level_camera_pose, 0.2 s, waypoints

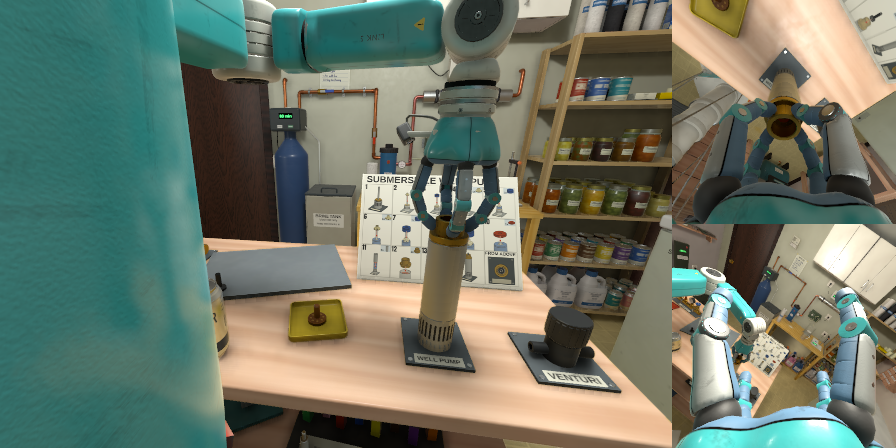R 246 -291 67, -21 7 97, 95 25 19, 126, tips 0 -73 123, 72 0 123, 0 72 123, -72 0 123. L 146 115 344, -1 100 0, 17 1 99, 29, tips 0 20 122, 20 0 123, 0 -23 123, -22 0 123. Base. Head 60 19. Camera 308, 0 33 95, 100 0 0
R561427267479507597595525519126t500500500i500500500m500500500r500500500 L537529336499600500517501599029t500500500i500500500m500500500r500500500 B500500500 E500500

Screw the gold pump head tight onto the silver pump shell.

L537529335499600499561501579014t500481489i471499482m500529483r530499483
